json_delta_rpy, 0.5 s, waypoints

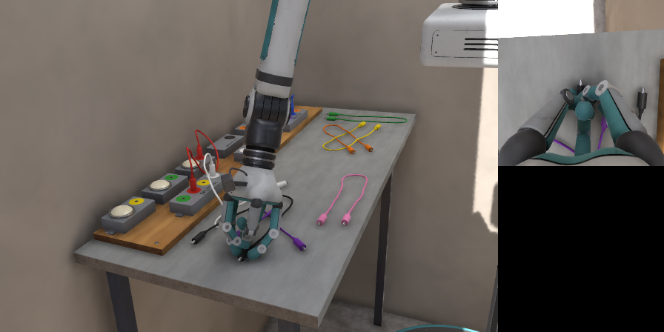R 410 437 16, 3 42 -91, 54 -77 -34, 20, tips 0 20 114, -2 3 130, 10 11 146, 14 -14 90, -14 -6 146. Base. Camera 78 1074 473, 41 -83 -38, -91 -42 -5

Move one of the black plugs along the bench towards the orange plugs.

{"arm": {"position": {"x": -0.6, "y": 0.1, "z": -5.0}, "rotation": {"roll": -0.2, "pitch": 0.1, "yaw": 0.0}, "thumb": {"thumb_x": 0.0, "thumb_y": 5.2, "thumb_z": -5.8}, "index": {"index_x": -11.0, "index_y": 1.1, "index_z": -9.0}, "middle": {"middle_x": -8.1, "middle_y": -8.6, "middle_z": -4.3}, "ring": {"ring_x": -2.0, "ring_y": -2.4, "ring_z": 3.4}, "little": {"little_x": 11.3, "little_y": 5.5, "little_z": -4.2}}, "base": {"forward": 0.0, "left": 0.1, "turn_left": 0.0}}
